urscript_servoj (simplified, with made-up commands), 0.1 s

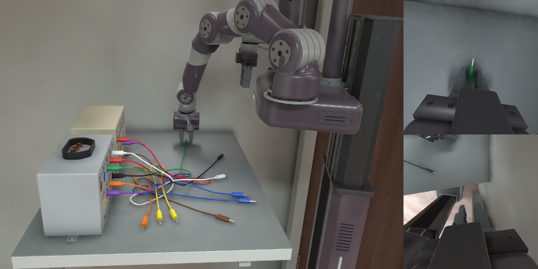R joints 44 1 20 148 12 11 -73, 198 -311 233, 4 2 -100, 29 -96 -1, 25. L joints -44 63 29 61 54 16 -87, 402 -208 18, 6 -36 -93, -99 -17 0, 25. Torso joints 857. Base. Camera 131 1083 524, 15 -93 -34, -98 -17 4
right: servoj([0.7694, 0.0198, 0.3427, 2.5817, 0.2130, 0.1846, -1.2780])
right: rq_move(188)
left: servoj([-0.7652, 1.1043, 0.5004, 1.0632, 0.9373, 0.2753, -1.5164])
left: rq_move(188)
set_torso([0.857])
set_base([0.000, 0.000, 0.0000])

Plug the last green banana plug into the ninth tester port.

left: servoj([-0.7659, 1.0930, 0.5364, 1.0413, 0.9746, 0.2667, -1.5548])
left: rq_move(255)
set_base([0.000, 0.000, -0.0001])
